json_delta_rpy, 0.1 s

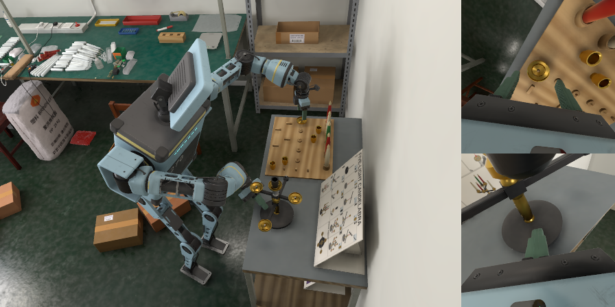R 463 49 32, 81 -24 -53, -29 -96 -1, 0. L 394 638 79, 0 0 -100, 64 -77 0, 72. Base. Camera 950 -772 1445, -41 54 -73, 86 49 -12

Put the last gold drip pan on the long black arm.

{"left": {"position": {"x": 0.0, "y": 0.0, "z": -6.0}}}
